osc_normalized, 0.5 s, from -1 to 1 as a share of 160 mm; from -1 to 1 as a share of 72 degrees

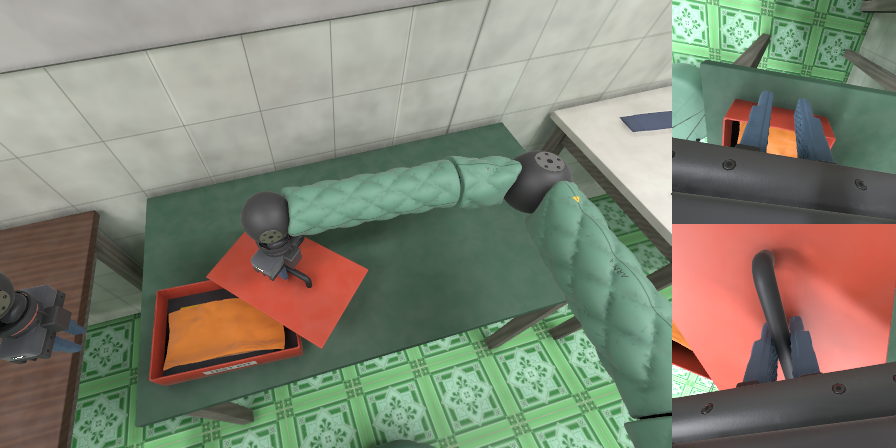R 649 178 123, 0 0 -100, 70 -72 0, 13. L 593 584 171, 0 0 -100, 100 -5 0, 22. Base. Camera 305 137 801, 53 -12 -84, -26 -97 -3

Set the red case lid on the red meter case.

[-0.244, 0.757, 0.001, 0.000, -0.003, 0.475, 1.00, 0.000, 0.000, 0.000, 0.000, 0.000, 0.000, 0.59, 0.000, 0.000, 0.000]
